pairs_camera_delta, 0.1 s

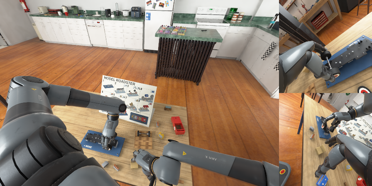R 12 361 579, -1 76 66, -66 -50 56, 96, tips 17 -13 122, 29 106 123, 6 107 125, -18 107 121. L -177 267 712, -1 75 67, 21 -65 73, 95, tips 16 8 123, 29 -103 124, 6 -103 125, -14 -43 56. Base. Head 38 41. Camera 758, 0 -76 -65

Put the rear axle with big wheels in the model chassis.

R: position x=+0 y=+0 z=+0 index index_x=+0 index_y=+0 index_z=+0 middle middle_x=+0 middle_y=+0 middle_z=+0 ring ring_x=+0 ring_y=+0 ring_z=+0 | L: position x=+0 y=+1 z=+6 rotation rx=-0.6 ry=+0.6 rz=-0.3 grip=-15 thumb thumb_x=+1 thumb_y=-22 thumb_z=+3 index index_x=-1 index_y=+11 index_z=+3 middle middle_x=+0 middle_y=+11 middle_z=+1 ring ring_x=+0 ring_y=+0 ring_z=+0 | base forward=+0 left=+0 turn_left=+0.0
